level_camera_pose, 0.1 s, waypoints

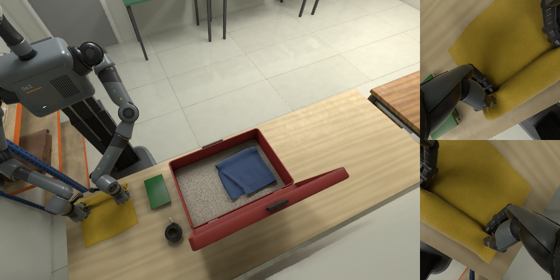R -727 1140 296, -26 76 59, 31 65 -70, 10, tips 16 33 124, 25 60 125, 6 61 124, -14 59 121. L -549 1141 375, -26 77 58, -31 -64 70, 8, tips 16 -35 124, 25 -59 125, 6 -60 125, -13 -57 121. Base. Camera 1172, -3 85 53, 100 4 0
R318785324474576559531565430010t500500500i500500500m500500500r500500500 L363785344474577558469436570008t500500500i500500500m500500500r500500500 B500500500

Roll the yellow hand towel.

R318784324474577558532564430017t500497500i500503500m500502500r500504500 L363785344474577558469436571014t501503500i500498500m500499500r500495500 B501500500
